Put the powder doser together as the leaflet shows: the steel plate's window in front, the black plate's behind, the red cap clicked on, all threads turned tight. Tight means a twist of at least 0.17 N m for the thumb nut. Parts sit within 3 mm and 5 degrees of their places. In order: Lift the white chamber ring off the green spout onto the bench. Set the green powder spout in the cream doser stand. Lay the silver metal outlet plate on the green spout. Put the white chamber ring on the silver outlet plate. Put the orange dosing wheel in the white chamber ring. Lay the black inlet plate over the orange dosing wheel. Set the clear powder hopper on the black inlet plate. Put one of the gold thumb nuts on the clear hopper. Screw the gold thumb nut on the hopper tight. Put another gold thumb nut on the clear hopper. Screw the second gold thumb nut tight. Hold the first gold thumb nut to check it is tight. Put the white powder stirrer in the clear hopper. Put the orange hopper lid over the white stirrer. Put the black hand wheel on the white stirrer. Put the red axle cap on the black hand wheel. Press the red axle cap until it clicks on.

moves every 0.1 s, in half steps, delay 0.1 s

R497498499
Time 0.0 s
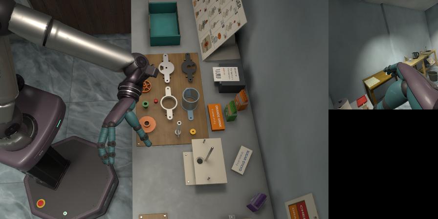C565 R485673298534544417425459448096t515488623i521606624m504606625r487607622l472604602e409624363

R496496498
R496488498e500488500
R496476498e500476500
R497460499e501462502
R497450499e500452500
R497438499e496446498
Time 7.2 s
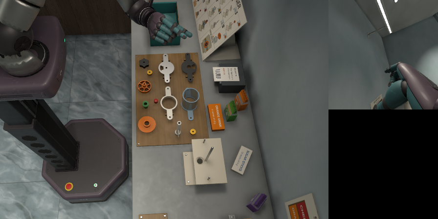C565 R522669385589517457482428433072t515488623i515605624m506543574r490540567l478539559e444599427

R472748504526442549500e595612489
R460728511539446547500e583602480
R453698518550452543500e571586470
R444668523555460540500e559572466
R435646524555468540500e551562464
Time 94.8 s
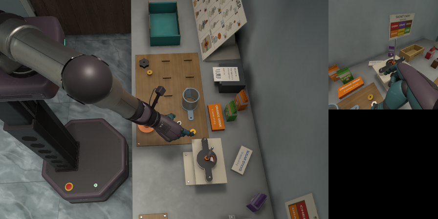C565 R525746347544580540568499427059t515496624i515597625m506544574r490540566l478539560e468625322

R501536629504514495500
R508538625502514496500
R512538616502514496500e547574577
R513532594502512496500
R514524568502510496500
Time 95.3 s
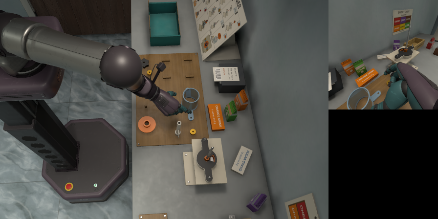C565 R525753374551578537560499420059t515496624i515597625m506544574r490540566l478539560e481639339

R509512536
hold
R499500503
hold
hold
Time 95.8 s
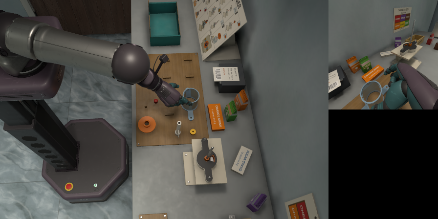C565 R528757385554576535555499416059t515496624i515597625m506544574r490540566l478539560e484645345

hold
hold
R499498498
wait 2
R513510506
R525524515
R535540524
R536548526
R530548520
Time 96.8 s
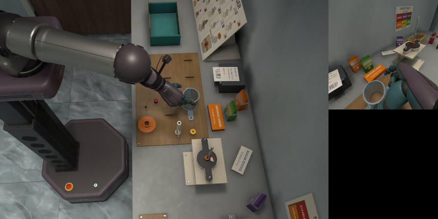C565 R531760387555576535555499417059t515496624i515597625m506544574r490540566l478539560e485648347

R521540513
R511526507
hold
hold
Rt501506500i500494500
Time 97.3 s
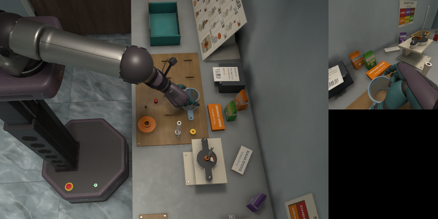C565 R536769391554576535555499417059t515496624i515597625m506544574r490540566l478539560e486656351

hold
Ri500494500
Rt500505500i500494500
Rt500506500i500494500
Ri500494500
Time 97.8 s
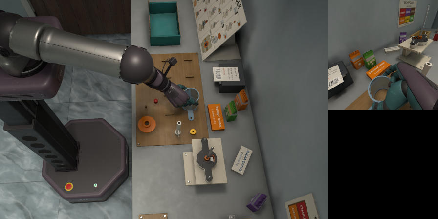C565 R536769391554576535555499417048t515503624i515589625m506544574r490540566l478539560e486656351

Ri500496500
Rt500510500i500490500m500500498r500501498l501501498
Rt501517500i501483500m500500497r500500497
Rt501519499i501482499l501501497
R497496499t501520499i501481499m500500497r500500497l501500497
R497484499m500500497r500500497
R497470499m500500497l500500498
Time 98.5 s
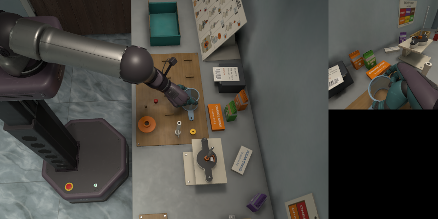C565 R536769391554576535555499417045t515506624i515587625m506544570r490540562l479540556e486656351

R499458498i502481499m500500497r500500497l500500498
R499458498
R499468498m500500497r500501497l500501498
hold
R497494499m500500497r500501498l500501498
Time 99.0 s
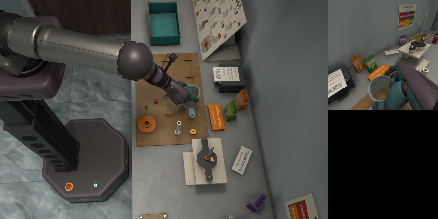C565 R536762391555576535555499416045t515506624i515587625m506544567r490540559l479540554e486650350

hold
hold
R497480488t502519499m500501499r500501499l500501499
R498460473
R501430453e482434457
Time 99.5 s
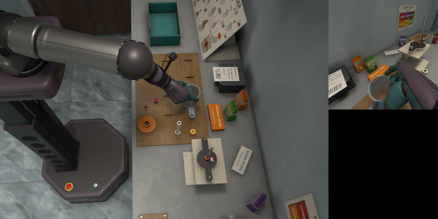C565 R536760390554576535555499417045t515506624i515586625m506544563r490542557l478541551e486649350

R500412440r499501499e472414444
R501396430
R502392427
R502390425
R504392424
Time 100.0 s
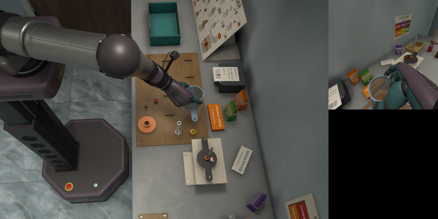C565 R537740377555576535555499416045t515506624i515586625m506545563r489542556l478542551e480630339

R507392420
R507394417
R509396416e421402472
R508398414e417410477
R511402411e418418483
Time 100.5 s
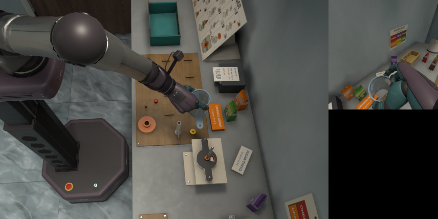C565 R538718359555576535555499416045t515506624i515586625m506545563r489542556l478542551e465607331

R512406405500502500500e421426488
R516412400e428438491
R518420395e434452490
R521434388e444468484
R523450385e458486476
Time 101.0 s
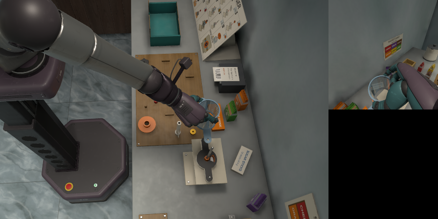C565 R542699338555576534554499416045t515506624i515586625m506545563r489542556l478542551e449591328

R523478392e476510463
R521506405e492530454
R514538436e508548449
R507562464e517560451
R502590487e528576449
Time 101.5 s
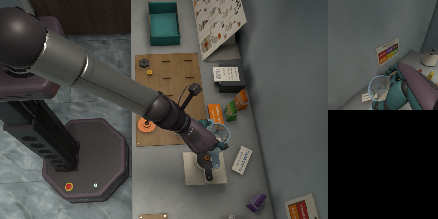C565 R547698318554576535554499416045t515506624i515586625m506545563r489542556l478542551e443593321

R499608498e533592446
R498620501e536602447
R497616502e533604453
R497596502e524586465
R497570502e516568477
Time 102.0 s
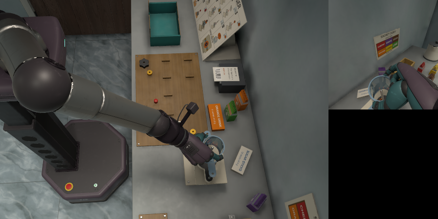C565 R547722317554576535554499416045t515506624i515586625m506545563r489542556l478542551e450612310

R498538504e510538490
R497518502e507518496
Re503504501
hold
hold
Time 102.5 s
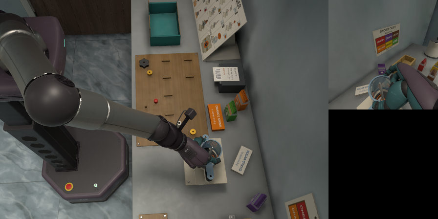C565 R547729317555576534554499416045t515506624i515586625m506545563r489542556l478542551e452621307

hold
hold
R498496504
hold
hold
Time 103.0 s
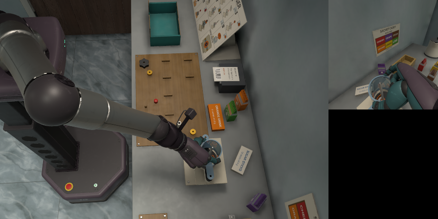C565 R547729317555576534554499416045t515506624i515586625m506545563r489542556l478542551e452621307

hold
R498504501500502500500
R499510503
R499516503
R498518501
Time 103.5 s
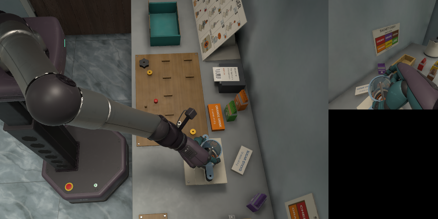C565 R547730318555576534554499416045t515506624i515586625m506545563r489542556l478542551e453621307

R497516499
R497518499
R498518501
R498520501
R497514502
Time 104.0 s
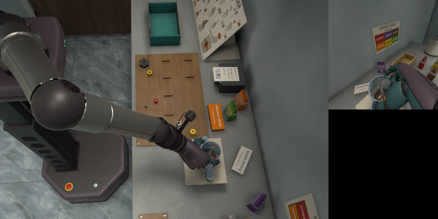C565 R547734318555576534553499416045t515506624i515586625m506545563r489542556l478542551e454625306

Rt501514500i501486500
Rt500505500i500495500
Rt500499500i500501500
R498498501t500497500i500503500
Rt500495500i500505500
Rt500493500i500508500m500499505r500500503l501498502
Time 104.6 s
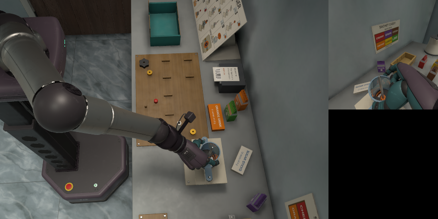C565 R547736318555576534553499416048t515504624i515588625m506545563r489542556l478542551e454627306

Rt500495500i500506500m500498507r500499504l500499503
Ri500503500m500498508r500498507l501498506
Rm500500506r500500504
Rt500501500m500501504r500500504l500499502
Rr500500502l500500502
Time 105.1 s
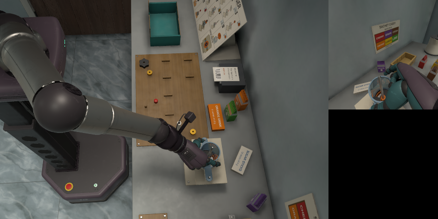C565 R547736318555576534553499416057t515497624i515596625m506543571r490541562l478540556e454627306

Rr500500502
Rm500500501r500500502
Rl501500501
R497496502r500499501l501500501
R495482507498492504500
R494466513496484505500r500499501
R493448525492474509500
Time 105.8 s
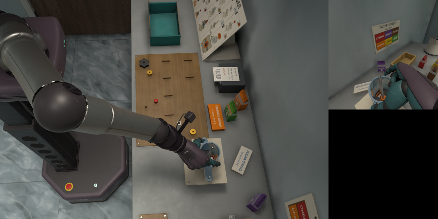C565 R547736318554577534554499416056t515499624i515596625m506544574r490541566l479539559e454626306

R494440534491466512500
R497440543487460514500
R498448548485456514500t500507500i500494500
R499464549485456514500t500513500i500488500
R500476551484456512500i500489500
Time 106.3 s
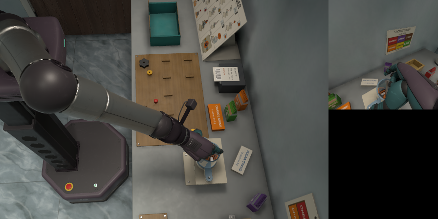C565 R546725325538583539573499432055t515500624i515595626m506544574r490540566l479539559e452613311

R500492548484456512500t500512500i500489500
R500504551483456510500t500511500i500488500
R500518548482456508500t500501500i500496500
R499530549482456506500t501504500i501495500m500500499r500500499
R498542548482456506500t500501500i500496500m499500500r501500500
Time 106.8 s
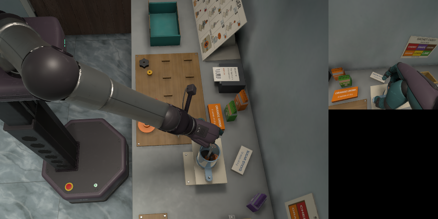C565 R545723335518591537591499459028t515517624i515577626m506544574r490540566l479539559e454610315

R496554549481456504500t500503500
R495566547481456504500t500504500m500500501
R494576545480458502500t500506499i500494499m501500500r499500499
R493588543479458500500t500503500i500499500r499500500
R490596543478458499500t500505499i500494499m500500499r499500499
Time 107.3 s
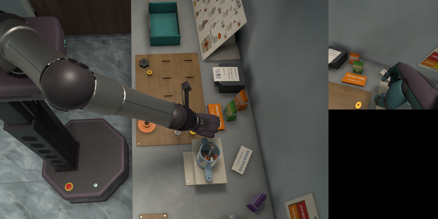C565 R544736345504596528600499491023t515520624i515572626m506543574r491540566l479539559e460620314

R489608541480456498500t500499500i500502500m499500500r500500501
R485614539480456498500
R483618535481458495500m500500501
R479612531483460494500
R480590525485468495500
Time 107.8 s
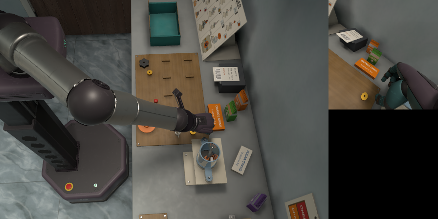C565 R542759353498599513597499524021t515521624i515572625m506543574r490540566l479539559e467640314

R482562517490476494500
R489532509494486497500
hold
hold
hold
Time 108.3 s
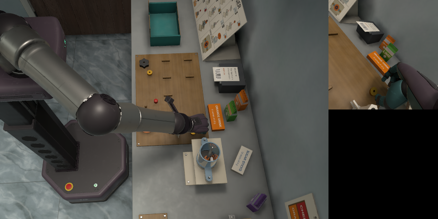C565 R539773356499600506592499540022t515521624i515572625m506543574r490540566l479539559e467653314

R498512501
R497528502
R497546502
R497554502
R498552501
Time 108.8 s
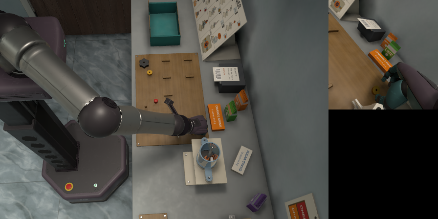C565 R539778356499600506592499540022t515521624i515572625m506543574r490540566l479539559e467657314

R498544501
R497526499
hold
hold
Rt500504500i500496500
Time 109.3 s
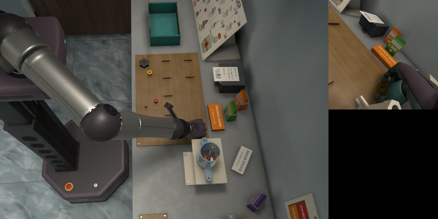C565 R539785356499600506592499540022t515521624i515572625m506543574r490540566l479539559e466666314

hold
Rt500504500i500496500
Rt500503500i500496500
Rt500503500i500496500
Ri500496500
Rt500503500i500496500
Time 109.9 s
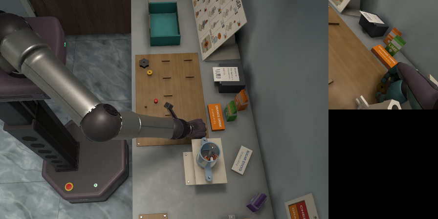C565 R539785356499600506592499540014t515526624i516567625m506543574r490540566l479539559e466666314

Rt500503500i500496500
R498500501t500503500i500495500
Ri500496499r500500499
Rt501510497i502489496m500500497r500500497l500500498
Rt502517495i503483494
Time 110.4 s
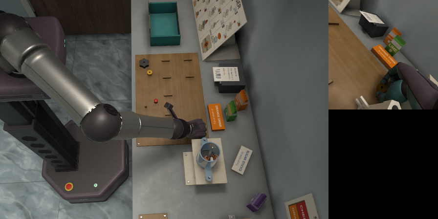C565 R539785356499600506592499540011t515528624i515563626m506543574r490540566l479539559e466666314

R498496501t502519494i503482493m500500497r500500497l501500497
R498484501t501519494i502482494m500500497r500500497
R498470501m500500497r500500497l501501498
R500458500m500500497r500500497l500500498
R498456501m500500497r500500497l500500498
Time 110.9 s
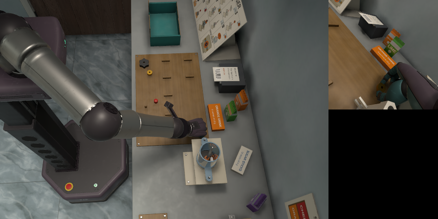C565 R539782356499600506592498540009t515529624i515562625m507544569r490540561l479540555e466664314

R498468501
Ri503482493m500500497r500501497l500501498
hold
Rm500500497l500501498
hold
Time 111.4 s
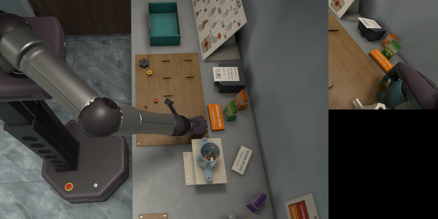C565 R539778356499600506592499540009t515529624i515562625m507544565r490540558l479541553e467658314

R497494499t502519494m500501498r500501499l500501499
R500476500
R506452499
R516420495500502500500r499501499l500500499
R522398490500504500500
R530382480500506500500
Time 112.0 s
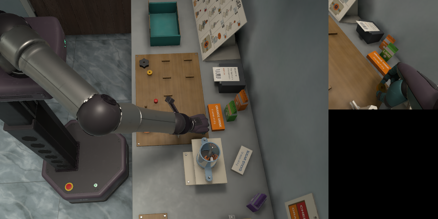C565 R540771356499600506592499540009t515529624i515562625m507545563r490541557l478542551e467652314

R536378470500506500500
R543382459500506500500
R548386451500506500500
R552394438500508500500
R554400429500510500500
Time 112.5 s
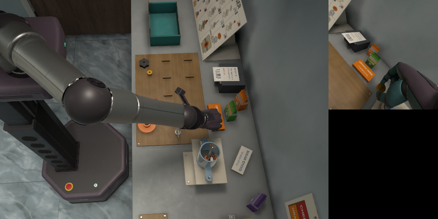C565 R548749350500600505593498536009t515529624i515562625m507545563r490542556l478542551e464634313

R554412418500510500500
R553422409500512500500
R546438397500514500500
R539456387500516500500
R524484382500518500500
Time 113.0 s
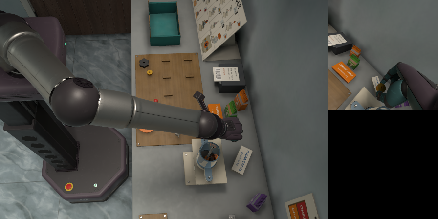C565 R560728331500600506596499528009t515529624i515562625m507545563r490542556l478542551e460630310

R506514383500518500500
R480544394500520500500
R456568408499518498500
R437580432499518498500
R431582452499514498500
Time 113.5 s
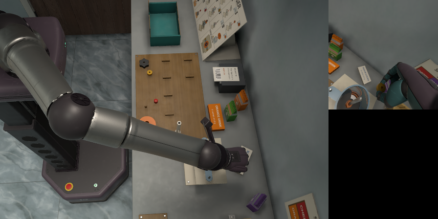C565 R561732307500600506599499515009t515529624i515562625m507545563r490542556l478542551e457638305

R438570473500512500500
R450552485500508500500
R469530495
hold
hold
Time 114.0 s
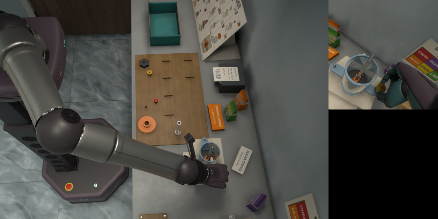C565 R549746300501600506600498506009t515529624i515562625m507545563r490542556l478542551e450643299

hold
R498504501
R500510500
R498516501
R498516501
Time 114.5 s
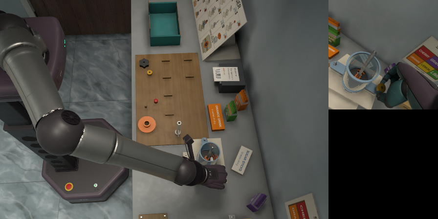C565 R549748300501600506600499506009t515529624i515562625m507545563r490542556l478542551e450644299

R498516501
R499516503500502500500
R499510503500510500500
R497504502500520500500
R497502502498528501500
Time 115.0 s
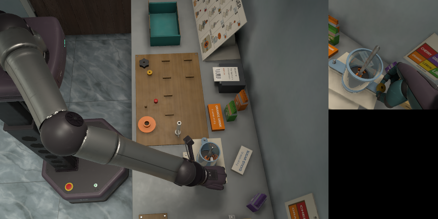C565 R549751300501600506600499505009t516529624i515562625m507545563r490542556l478542551e451646300

R497502502498532501500
R497502502498534501500
R496500500500534500500
R497500499500526500500
Rt500515496i502487496r500501500
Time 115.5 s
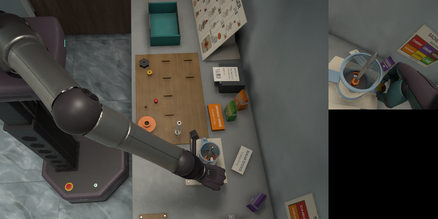C565 R549751300502600505598499483009t515529624i515562625m507545563r490542556l478542551e460636308

Rt500505499i501495499
Rt500499500i500501500r500499500
Rt500497500i500503500r500499500
Rt500495500i500505500
Rt500492500i500510500m500500502r500499504l500499503
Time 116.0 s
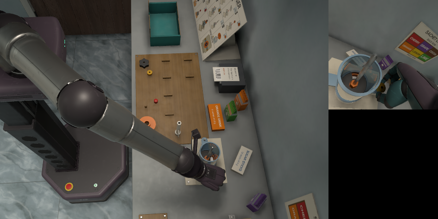C565 R549751300502600505597499477013t515527624i515564625m507545563r490542556l478542551e463634311

Rt500494500m500499507
R497496502m500498508r500499507l501498506
Rt500499500m500499507l501499503
Rm500500505r500500504
R498498501502500499500r500500502l500500502
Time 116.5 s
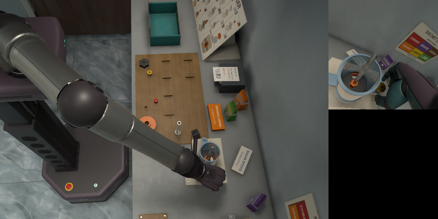C565 R549751300502600505597499477023t515520624i515573625m507543572r490540563l478539556e463634311

R497500499510500497500r500500502l500500503
R496502498520500495500r500500502l500500502
R495502496533500493500l501500502
R494500494541500490500
R495498491544500488500
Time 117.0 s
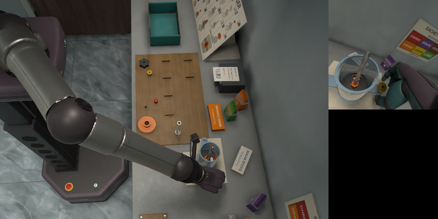C565 R549752300505598518597499476024t515520624i515574625m507543574r490540566l479539559e456640304

R495498491546500487500
R496500493541500488500
R496500493536500491500
R496500498524500493500
hold
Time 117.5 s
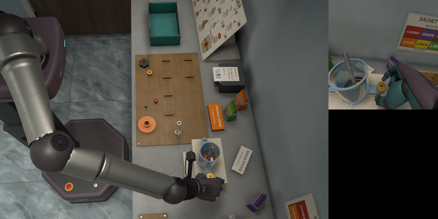C565 R549752299512589544597499476024t515520624i515574625m507543574r490540566l479539559e441661294

hold
hold
hold
R477498476
R455498459
R436498473
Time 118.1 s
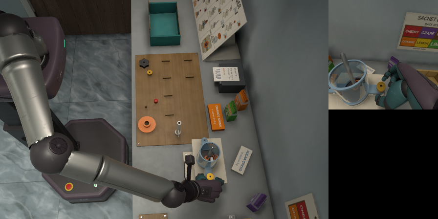C565 R548752299513586549597499476024t515520624i515574625m507543574r490540566l479539559e439664293

R435498515
R455498549e459480482
R482498561
R511498558
R532498551
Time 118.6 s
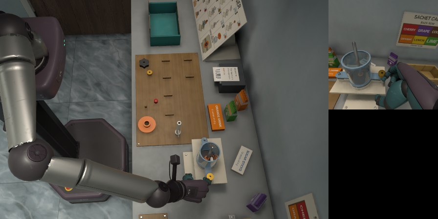C565 R537752300513586548597499476023t515520624i515572625m507543574r490540566l479539559e430661289

R552498534i500504501
R562500508i499507501
R552500470i499507501
R528500444i500501500
R489496430i500499500
